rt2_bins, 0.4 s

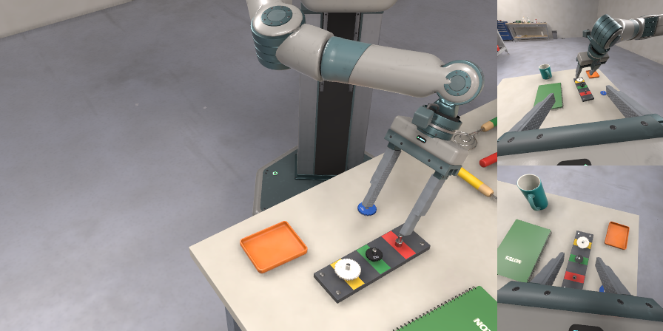R 742 42 124, 34 -37 -86, -75 -67 0, 78. L 677 307 239, 29 -86 -41, -91 -38 14, 128. Camera 1427 -126 846, -74 -9 -66, -7 100 -4

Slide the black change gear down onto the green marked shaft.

0 124 132 140 128 128 128 96 128 128 128 128 128 128 0
